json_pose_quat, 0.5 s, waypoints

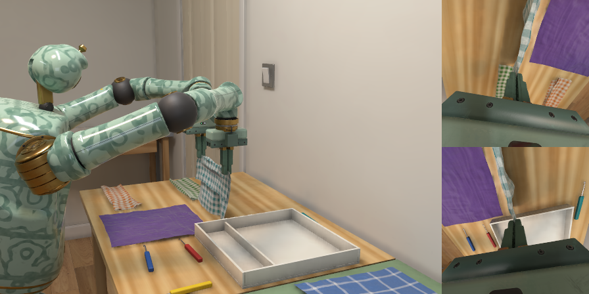R 617 -116 170, -1 -1 -100, 100 0 -1, 2. L 619 96 172, 0 0 -100, -100 0 0, 2. Base. Camera 95 -1312 521, 38 90 -21, 92 -39 -1
{"right": {"position": [0.617, -0.116, 0.170], "rotation": [0.001, -0.708, -0.706, 0.006], "gripper": 0.002}, "left": {"position": [0.619, 0.096, 0.172], "rotation": [0.003, 0.707, -0.707, 0.000], "gripper": 0.002}, "base": [0.000, 0.000, 0.000]}

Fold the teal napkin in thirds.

{"right": {"position": [0.645, -0.116, 0.151], "rotation": [0.000, -0.705, -0.709, 0.002], "gripper": 0.004}, "left": {"position": [0.646, 0.097, 0.153], "rotation": [0.002, 0.707, -0.707, 0.000], "gripper": 0.005}}
